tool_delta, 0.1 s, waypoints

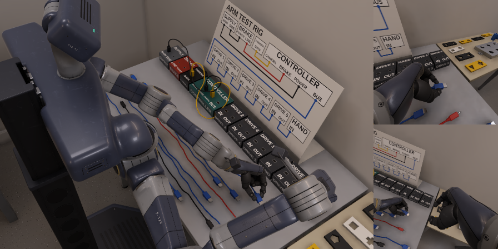R 277 805 505, -17 94 29, 85 -1 53, 15, tips 15 26 125, 15 68 125, 7 43 74, -10 40 66, -21 39 59. L 225 1042 638, 26 82 -51, -89 0 -45, 2, tips 15 -35 124, 16 -60 125, 7 -44 64, -10 -41 57, -22 -41 52. Base. Camera 1117, 0 74 67, 100 0 0

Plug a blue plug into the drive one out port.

R501500500500500499501t500500500i499501500m499500499r500500500l500500499 L517490455489472519498t505473488i505529487m500499499r500499499l500500500
